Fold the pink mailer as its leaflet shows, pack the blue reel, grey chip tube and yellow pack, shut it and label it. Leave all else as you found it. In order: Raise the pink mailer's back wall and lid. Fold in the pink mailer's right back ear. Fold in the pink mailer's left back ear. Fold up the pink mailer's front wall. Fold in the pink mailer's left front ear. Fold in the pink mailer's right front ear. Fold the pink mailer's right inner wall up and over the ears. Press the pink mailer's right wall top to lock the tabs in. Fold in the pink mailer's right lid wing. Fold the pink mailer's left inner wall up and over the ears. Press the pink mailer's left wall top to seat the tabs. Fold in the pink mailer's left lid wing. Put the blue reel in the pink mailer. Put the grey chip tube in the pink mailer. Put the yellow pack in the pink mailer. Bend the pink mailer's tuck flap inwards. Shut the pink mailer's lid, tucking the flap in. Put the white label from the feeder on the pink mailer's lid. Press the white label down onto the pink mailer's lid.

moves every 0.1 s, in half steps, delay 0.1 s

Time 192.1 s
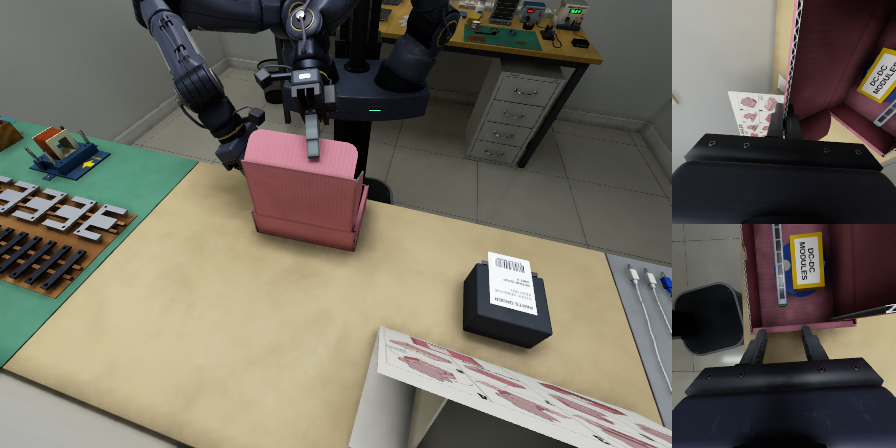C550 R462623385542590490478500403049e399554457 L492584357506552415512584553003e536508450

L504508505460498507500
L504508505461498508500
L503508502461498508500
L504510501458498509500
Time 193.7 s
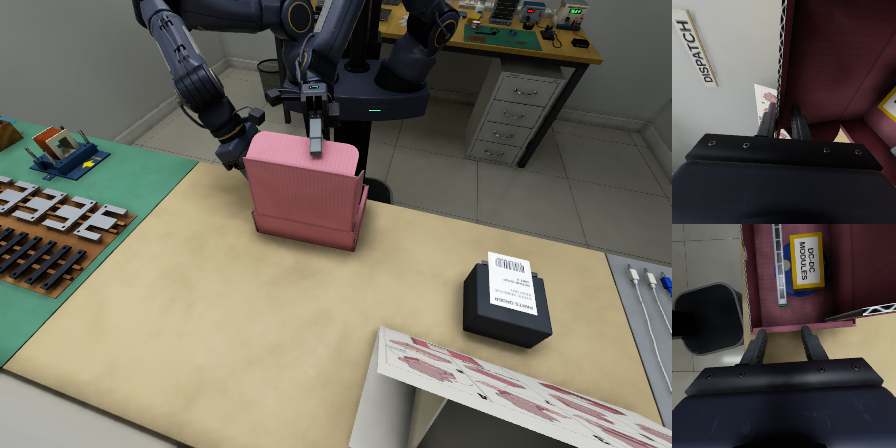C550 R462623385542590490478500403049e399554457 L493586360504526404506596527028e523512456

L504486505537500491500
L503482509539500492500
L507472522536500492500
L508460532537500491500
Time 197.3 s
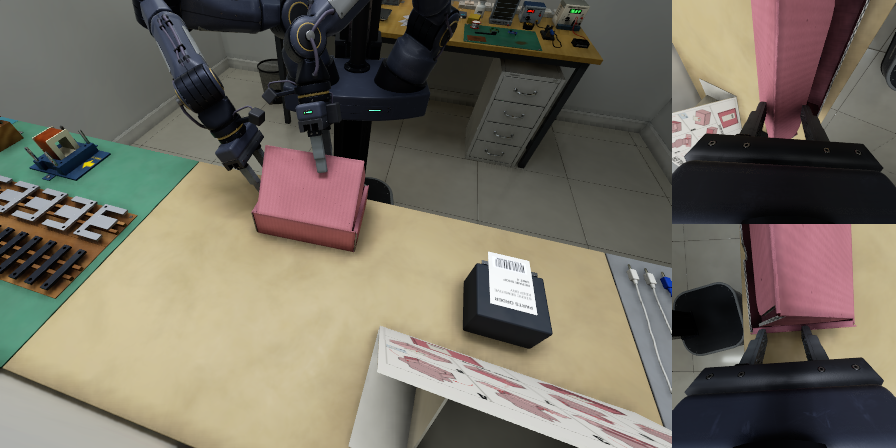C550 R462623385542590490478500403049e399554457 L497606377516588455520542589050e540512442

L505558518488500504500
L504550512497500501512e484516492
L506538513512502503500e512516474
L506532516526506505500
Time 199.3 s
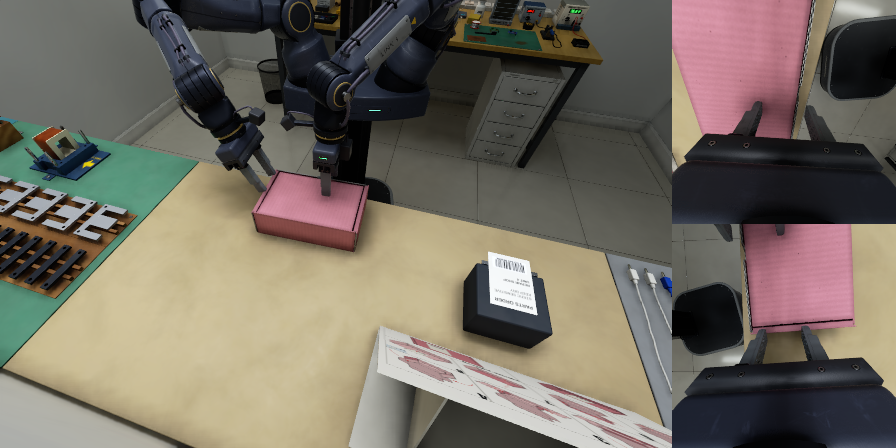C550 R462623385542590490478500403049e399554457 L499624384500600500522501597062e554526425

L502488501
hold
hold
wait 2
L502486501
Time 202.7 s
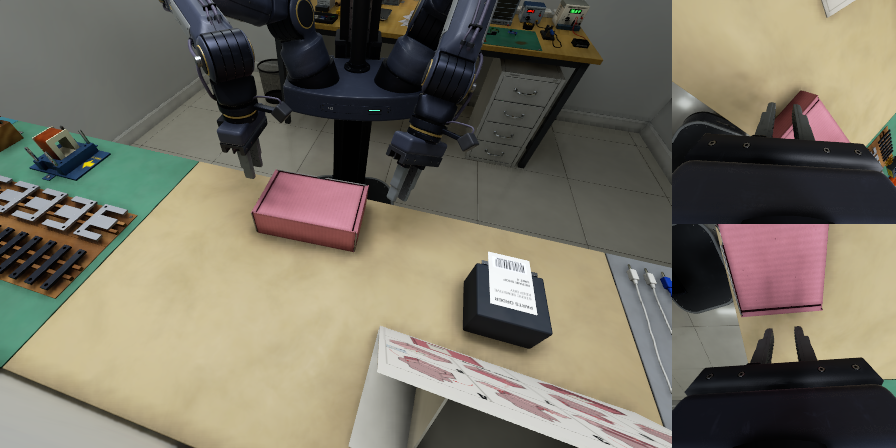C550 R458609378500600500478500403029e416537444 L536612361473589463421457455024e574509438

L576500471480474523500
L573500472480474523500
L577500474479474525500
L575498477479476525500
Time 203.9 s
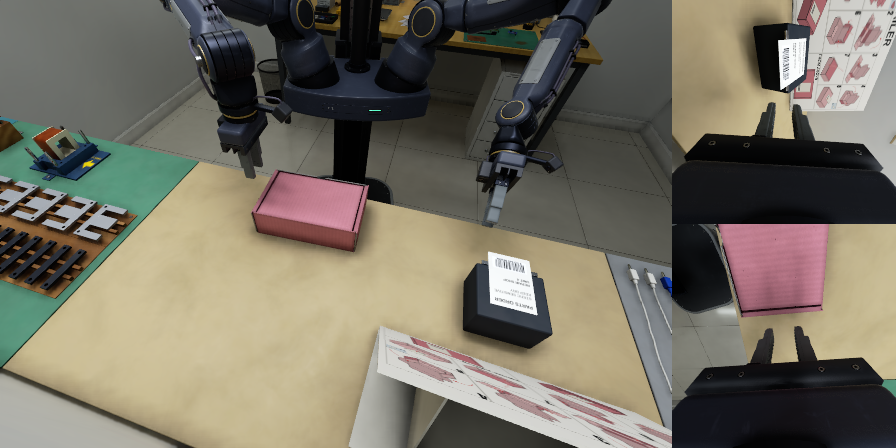C550 R458609378500600500478500403029e416537444 L581615347469546417478412459024e632540448

L546532466480484516500
L522532459489490510500
L503524462
L491510477
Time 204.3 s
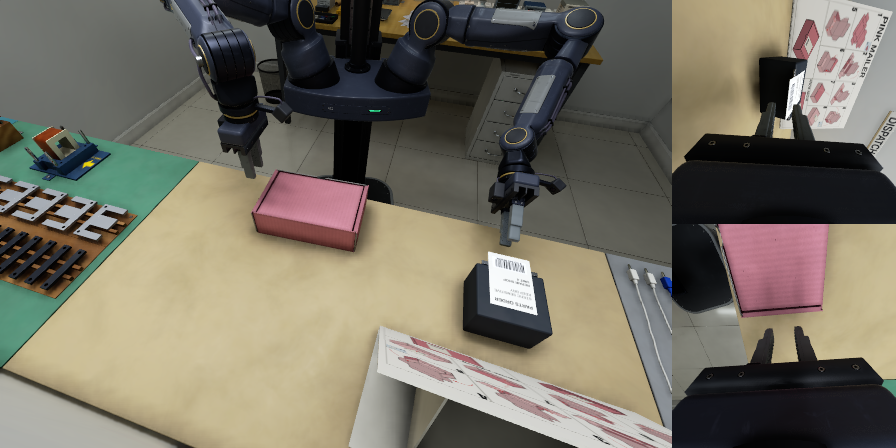C550 R458609378500600500478500403029e416537444 L589621339474534410491406467024e641563452

hold
hold
hold
hold
hold
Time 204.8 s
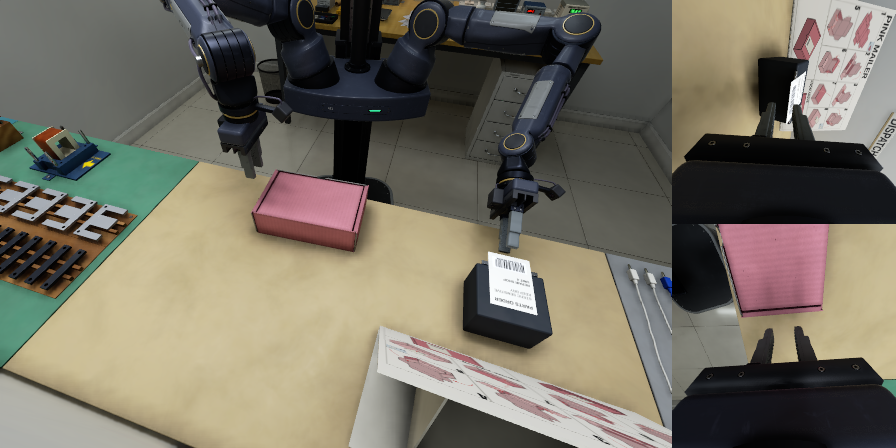C550 R458609378500600500478500403029e416537444 L588622337474534410491406467024e640565450

hold
L497496501
hold
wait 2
L497498493
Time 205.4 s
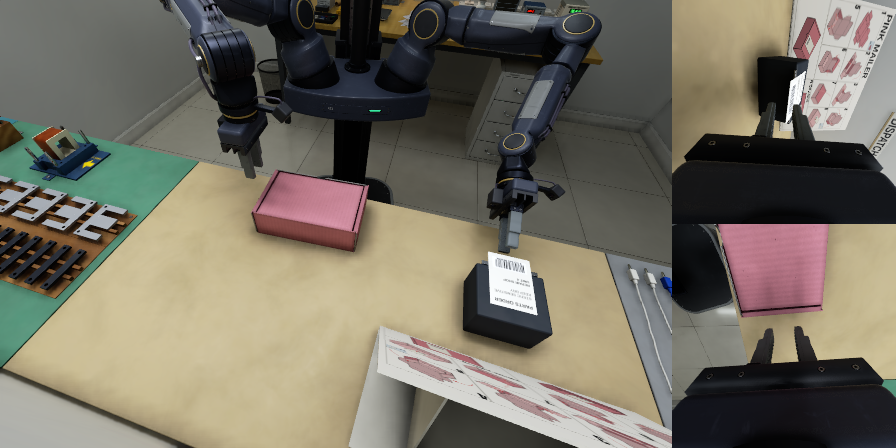C550 R458609378500600500478500403029e416537444 L588622337474535410491406467024e639565449

L492498483
L489498476
L490498475
L494498477
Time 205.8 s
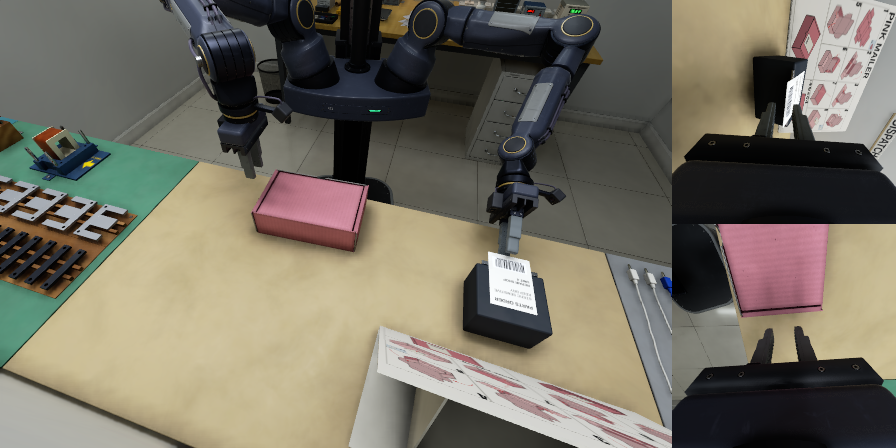C550 R458609378500600500478500403029e416537444 L586622333474535410491406467024e638565447

L493498478
L496498488
hold
hold
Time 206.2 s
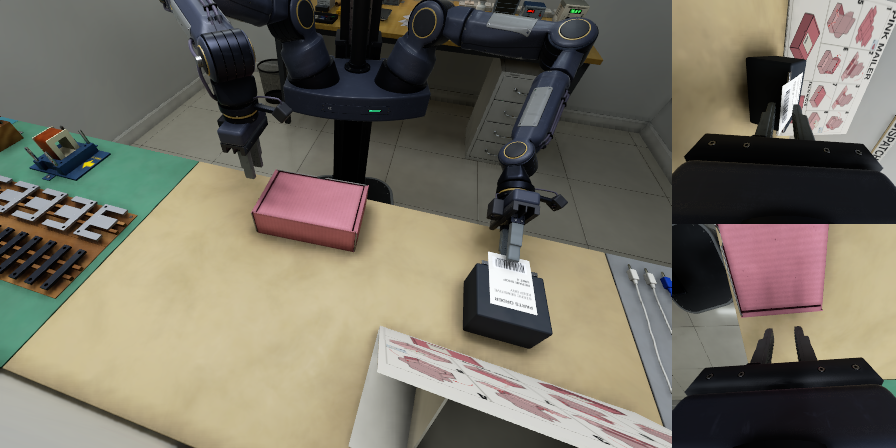C550 R458609378500600500478500403029e416537444 L585622330474535410491406467024e635566443

L501498503498498499494
hold
L499498502500500500500
hold
L499496502500500500494
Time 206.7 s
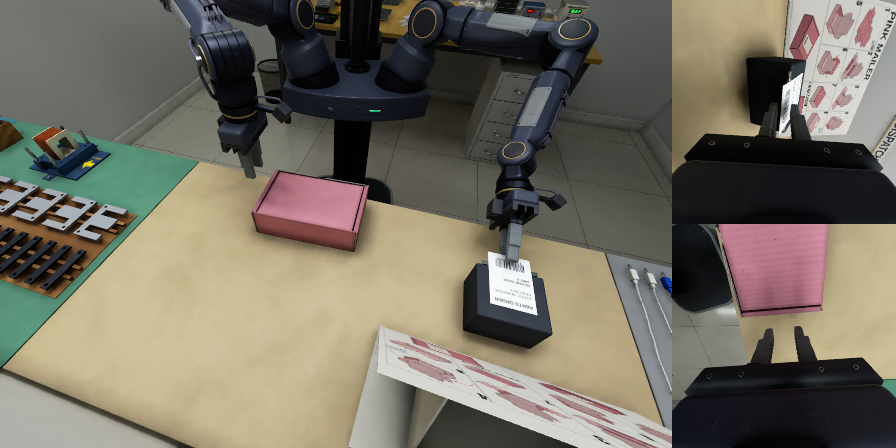C550 R458609378500600500478500403029e416537444 L585622330474534410491406467018e635566443

L499498502
L499498502500500500496
hold
L501498503500500500497
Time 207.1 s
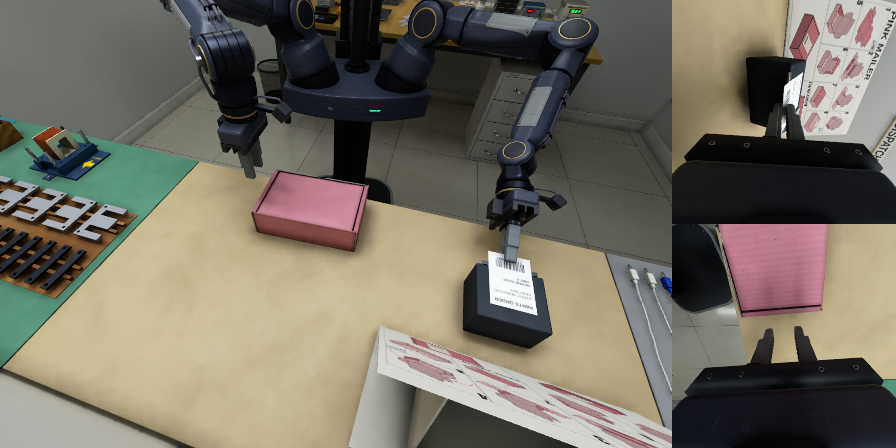C550 R458609378500600500478500403029e416537444 L585622330474534410491406467006e635565443

hold
hold
L501508503
hold
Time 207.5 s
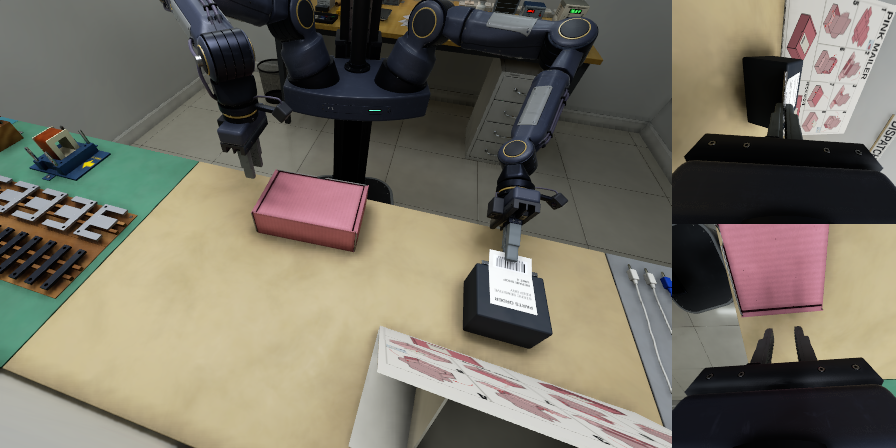C550 R458609378500600500478500403029e416537444 L585621330474533409491406468002e635566443

L501508503503500499504
hold
hold
hold
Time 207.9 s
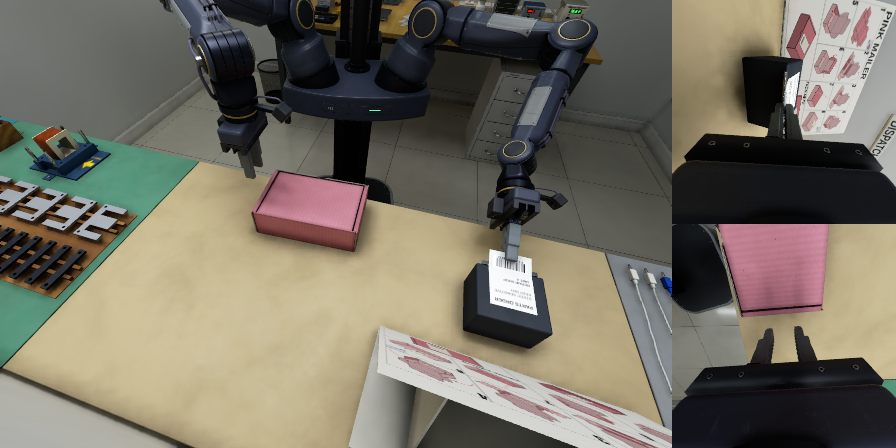C550 R458609378500600500478500403029e416537444 L585621329474533409491406469002e636566444

hold
hold
L500492500
L500476500
L500462500503500499504
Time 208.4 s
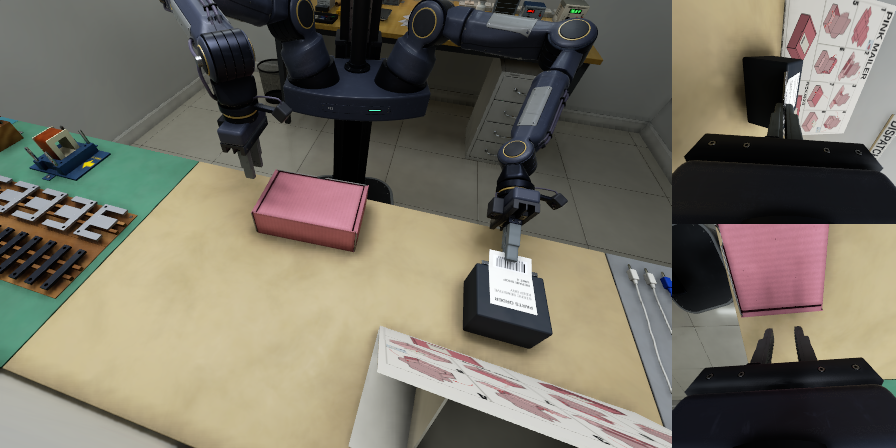C550 R458609378500600500478500403029e416537444 L585620329474533409491406468001e635565444

L500448500500500500490
L498438503
L499430504
L499436504
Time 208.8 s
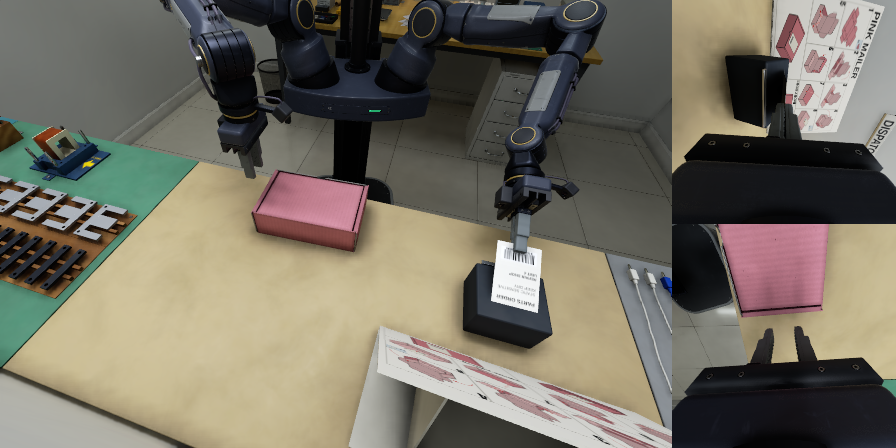C550 R458609378500600500478500403029e416537444 L585611329474534409491406468000e634556444

L499450504
L498470503
hold
hold
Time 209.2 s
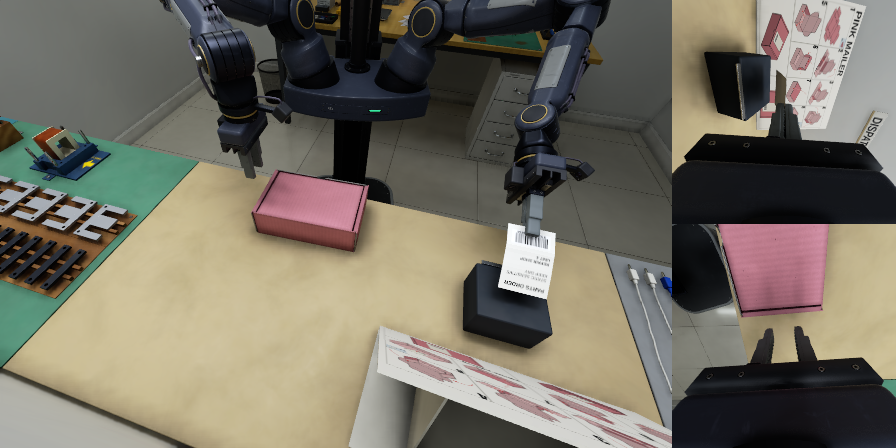C550 R458609378500600500478500403029e416537444 L585601330474534410491406467000e632546445

hold
L487498516
L470496531
L446494550
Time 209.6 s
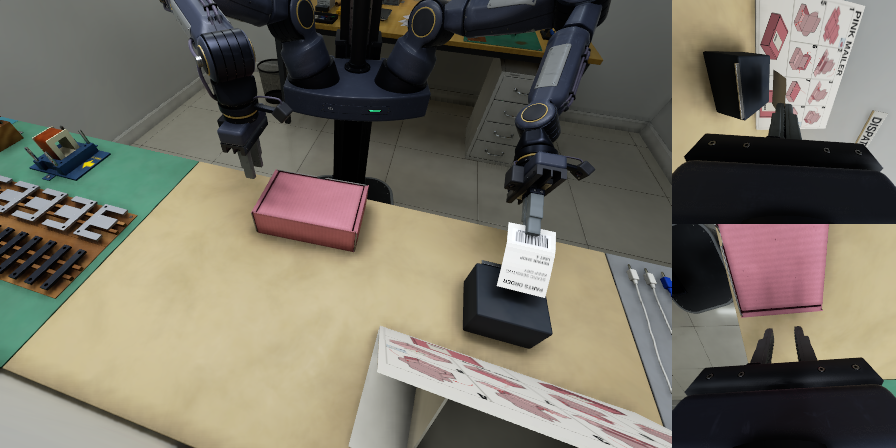C550 R458609378500600500478500403029e416537444 L585601330474534410491406467000e632545446

L429494566500498500500
L415494579
L413494582
L413494582500498500500
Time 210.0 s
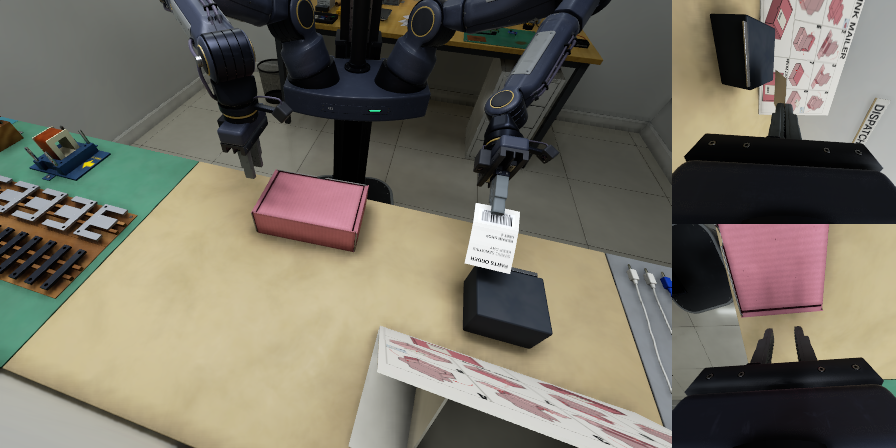C550 R458609378500600500478500403029e416537444 L572600342475534409491406467000e629537446

L413494582
L409494581
L410496575501498498500
L401498567
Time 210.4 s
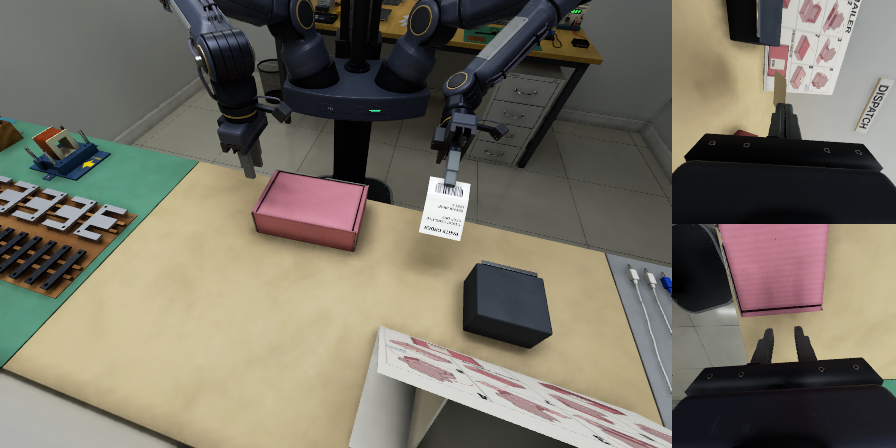C550 R458609378500600500478500403029e416537444 L554599359476534409492406467000e622531443

L396500557
L388504544
L387506531500498500500
L385508523e402540431
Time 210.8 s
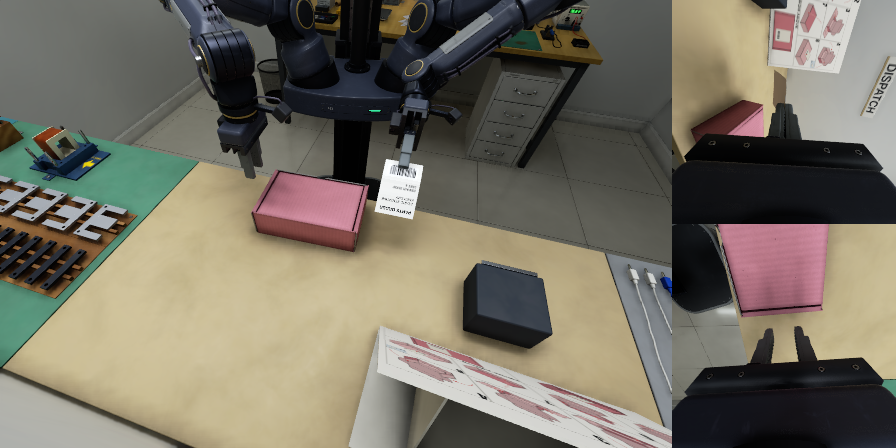C550 R458609378500600500478500403029e416537444 L533599371477534409491406467000e609532432

L383508519
L384508517499498502500
R503498502 L381508518
R514500497 L385508518
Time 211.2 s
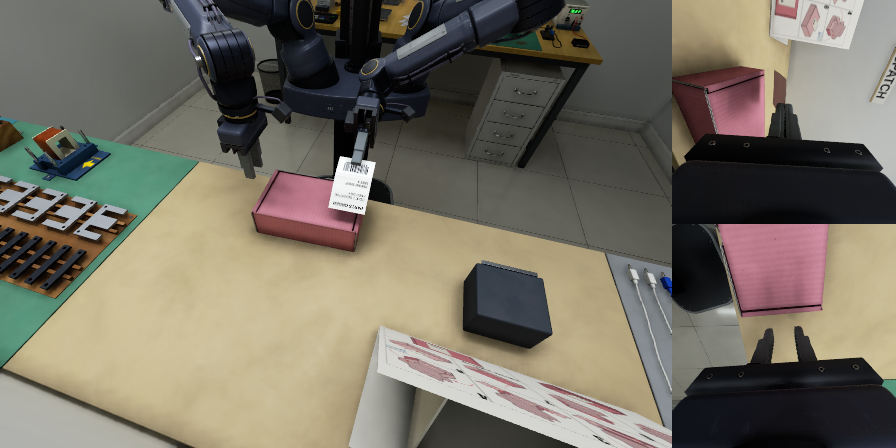C550 R458609378500600500478500403029e416537444 L509601375478534409492406467000e588539420

R528502490 L393510518500500500500
R552504479 L424524515e421536486
R571504472497500501500 L454540513e448542488
R584506466 L485546509e473542490
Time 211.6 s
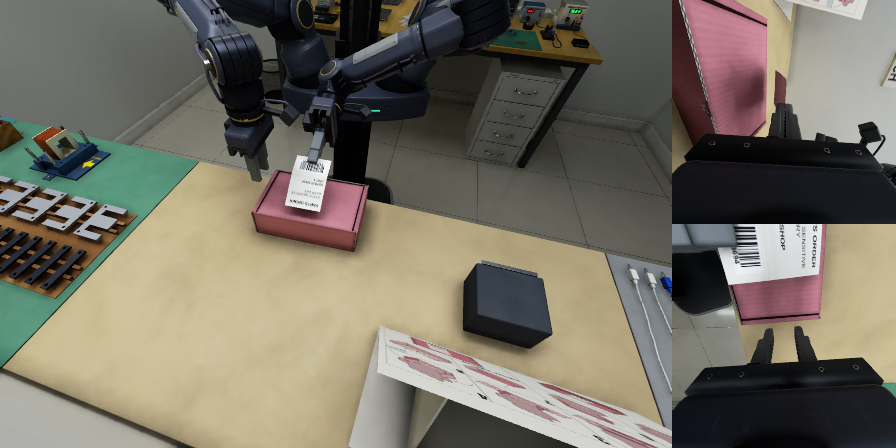C550 R463610376500600500478500403029e420538440 L488604378479534408492406467000e566545415

R587508466497500501500 L498542511
R575524470 L505538515
R557540478497500501500 L505538518
R531546489 L505536515
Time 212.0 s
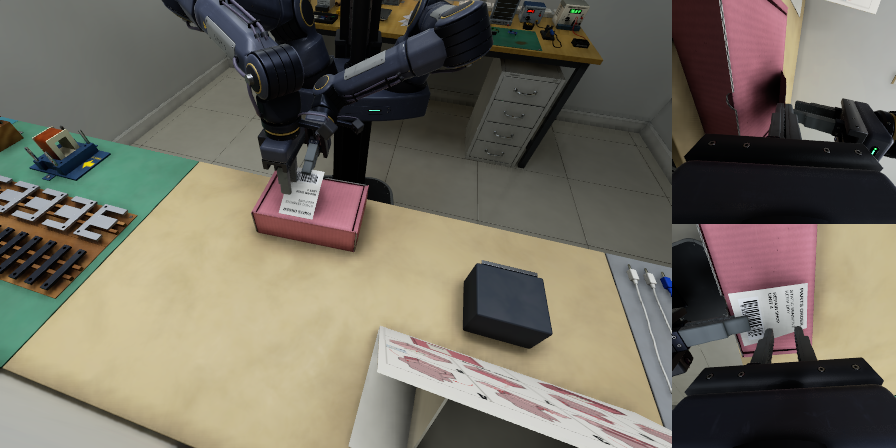C550 R479613369500600499478499403029e432541431 L486613380479534408492406467000e562553413

R513544499e506530487 L501532513
R502536501 L503518507
R499528502
R501514503
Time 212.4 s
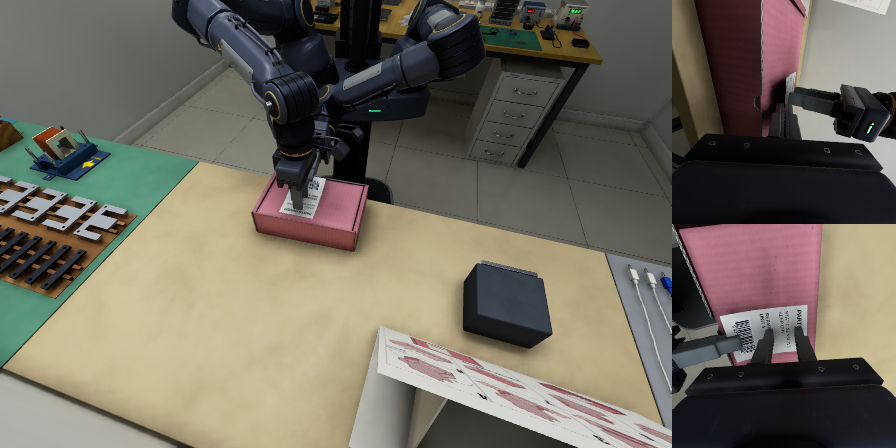C550 R483622367500600498478498403029e434547427 L486620382479534408492406467000e560557413

hold
hold
L502494501497498501511
hold
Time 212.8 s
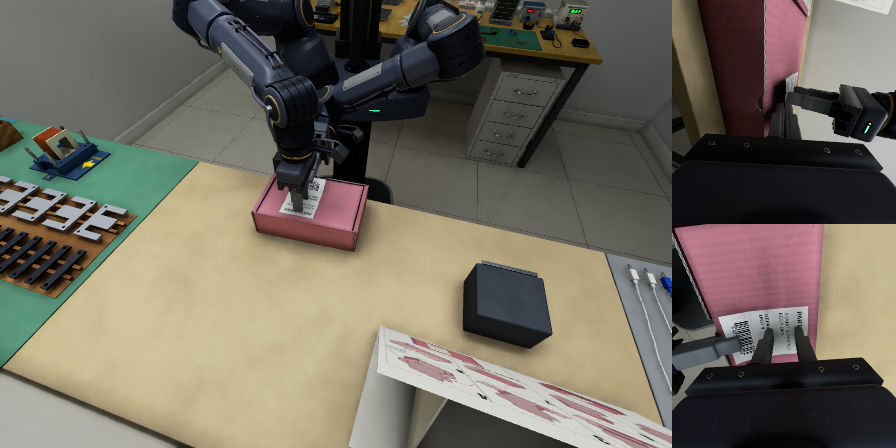C550 R483623367500600498478498403029e434547427 L486620382479535409492406466000e560557413

hold
hold
L502500504500500500500
hold
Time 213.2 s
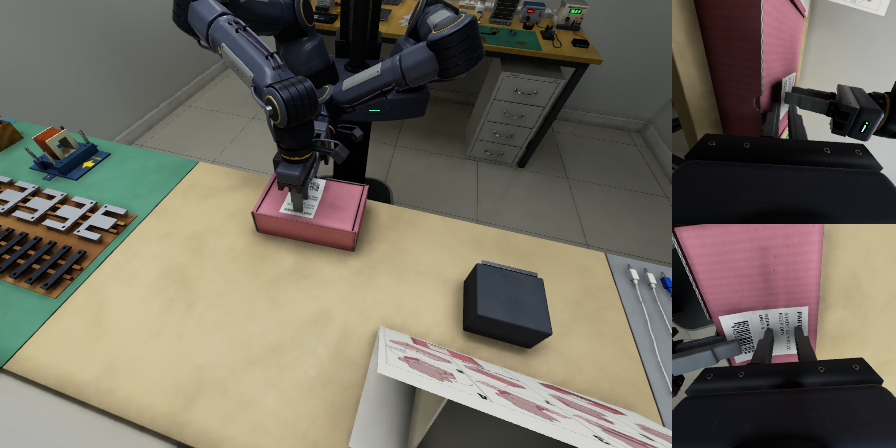C550 R483623367500600498478498403029e435547427 L486620382479534408493406467011e560557413

hold
hold
L503498509
L506496523
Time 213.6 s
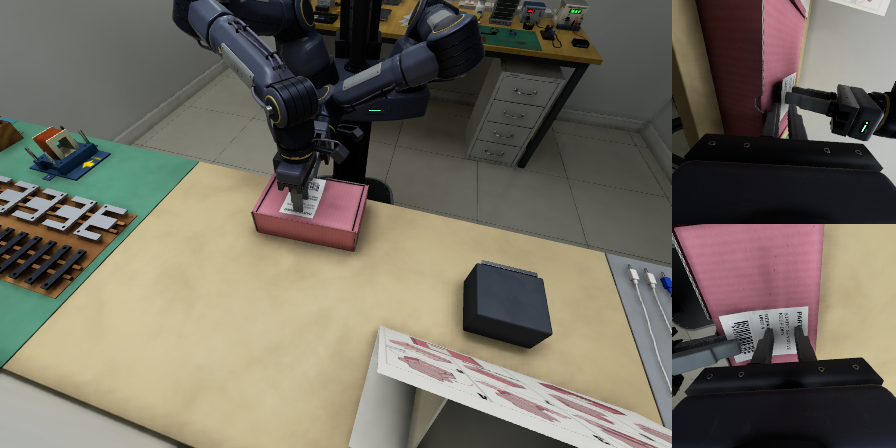C550 R483623367500600498478498403029e435547427 L487620382479534408492406467011e560557413

L508490539
L510484547
L512476555
L514466562
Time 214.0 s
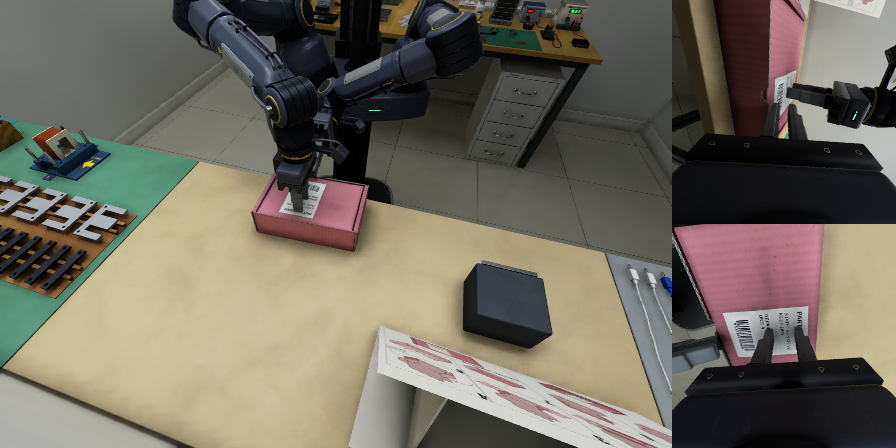C550 R483623367500600498478498403029e435547427 L488618390479534408492406467011e559556413

R501500503 L514462562
R501484503 L513468549
R504474519 L508478532
R510474547 L503490517
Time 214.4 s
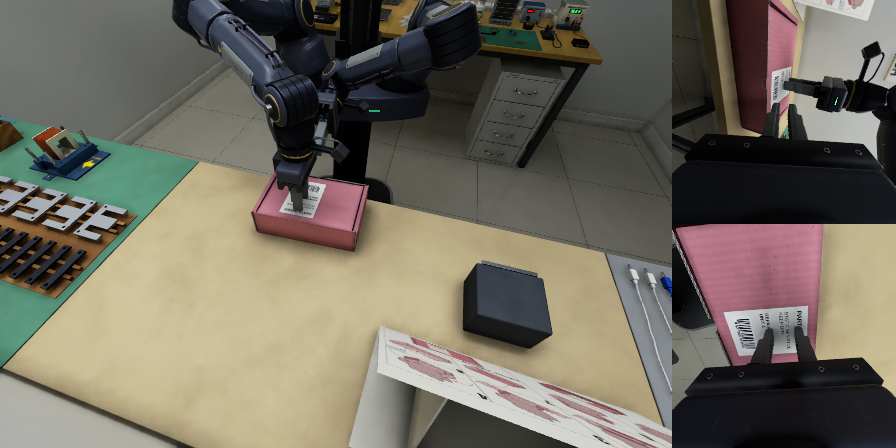C550 R483621367500600498478498403029e435547427 L491611401479534408492406467011e557553414

R513490561
R510506550e483494511
R508520529
R504528512
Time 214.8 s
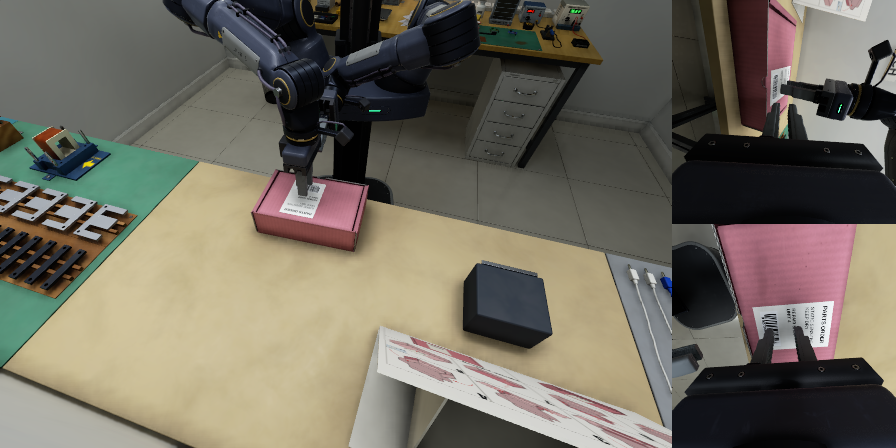C550 R486621377500600497478497403029e431542431 L491611402479534408492406467011e557552414

R501524506
hold
R501502503
R501492503
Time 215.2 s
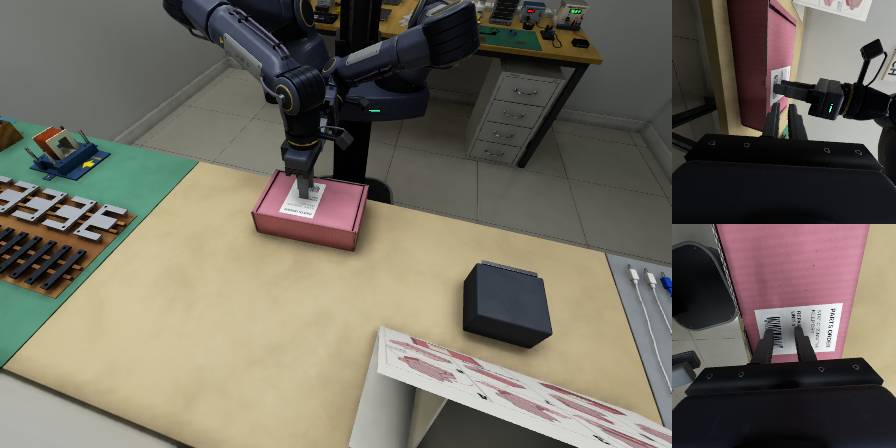C550 R486623378500600497478497403030e430544431 L491611402479534408492406467011e557552414

R501488503
hold
hold
hold
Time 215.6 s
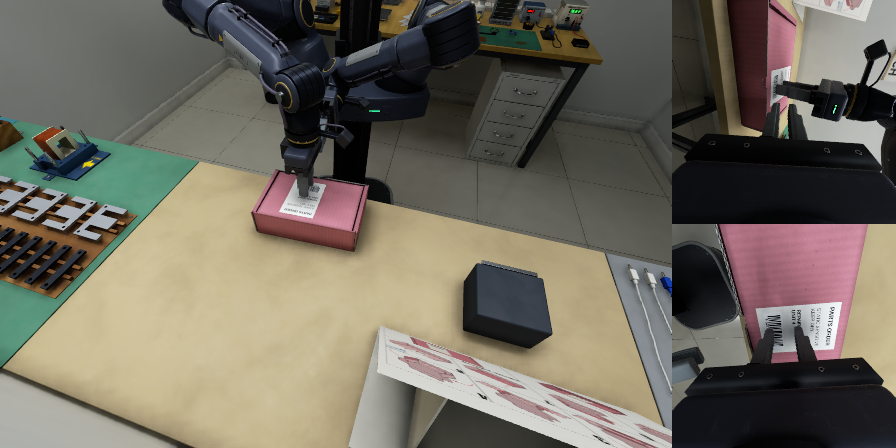C550 R486622378500600498478498403029e430543431 L491611402479534408492406467011e557552414

hold
R502498501
L503498502
hold
R502498501
L502500501
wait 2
R502480501 L514492500500500500540
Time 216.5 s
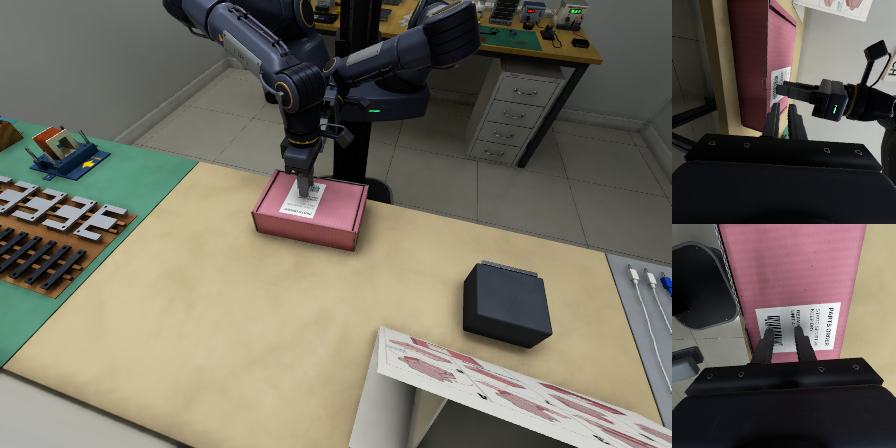C550 R486622378500600498478498403029e431543431 L491611402479534408492406467011e557552414

R499462504500500500531 L531484496500500500540e541488496
R484440513 L553472492500500500540
R464434529502500501500e468466534 L563466488500500500540
R443436539503500499500 L557468489500500500540
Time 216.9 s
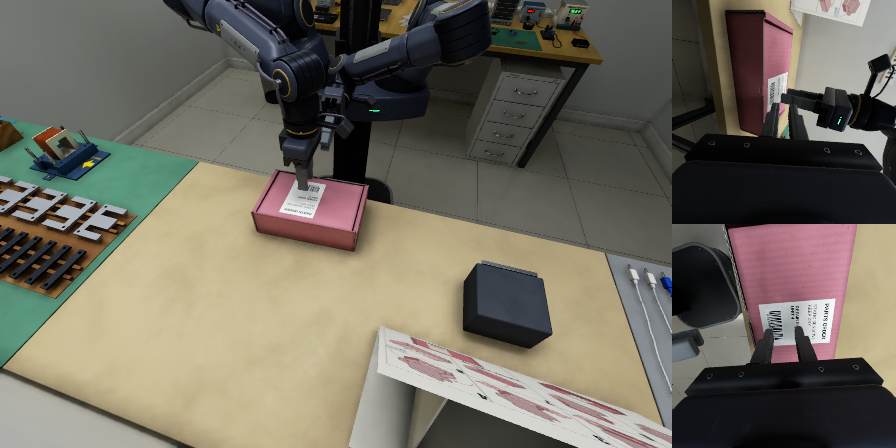C550 R485616379500600498478498403037e430539433 L497608401479534408492406467021e563550414

R436446547 L543476492
R442462541503500499500 L524488496
R460474531 L510496499
R483488515
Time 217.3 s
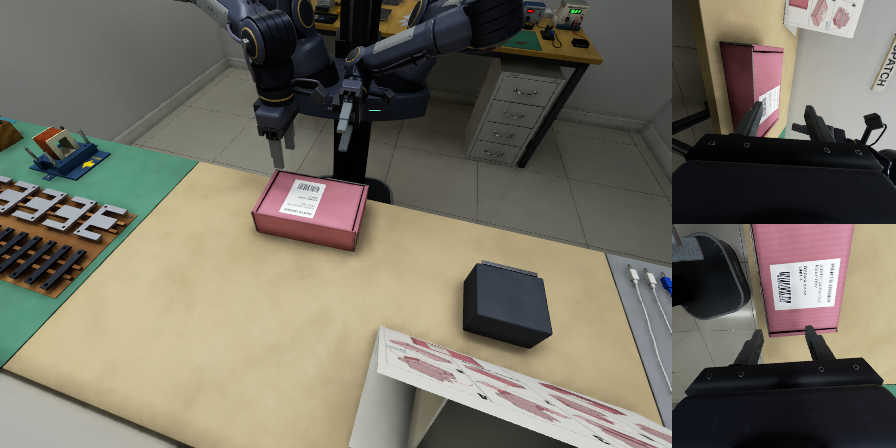C550 R473605387500600499478499403060e420531444 L506603399479535409492406466061e574544416

R494494506502500501500 L502498501
hold
hold
hold
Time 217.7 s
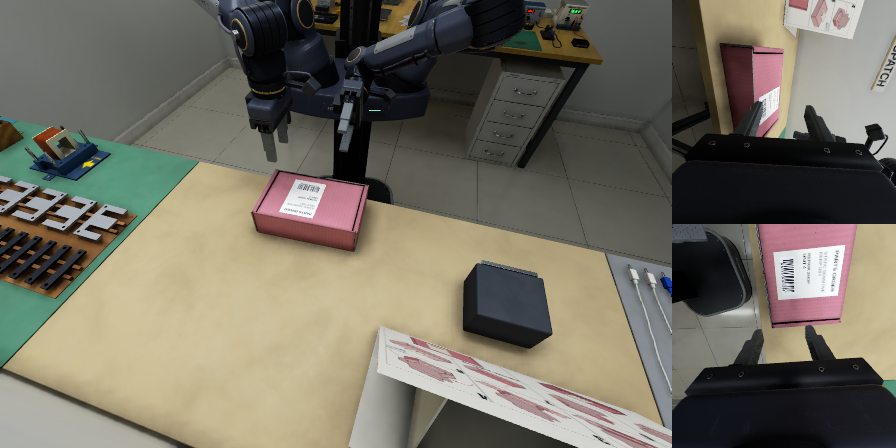C550 R470603388500600500478500403060e419530446 L506603399479535408492406466061e575544416

hold
hold
hold
hold
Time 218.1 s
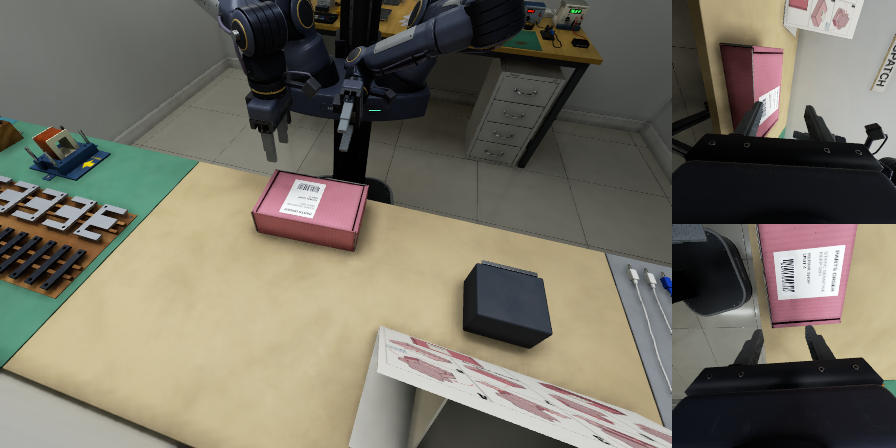C550 R470603388500600500478500403060e419530446 L506603399479534408492406466061e575544416

hold
hold
hold
hold
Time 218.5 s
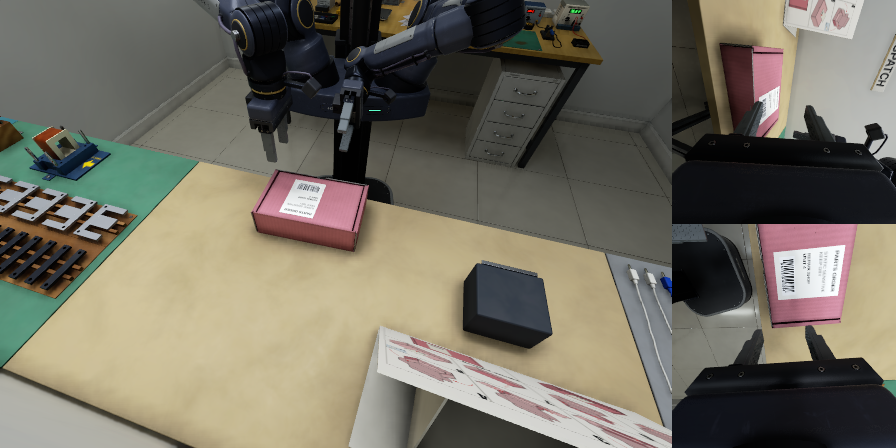C550 R470603388500600500478500403060e419530446 L506603399479534408492406466061e575544416

done
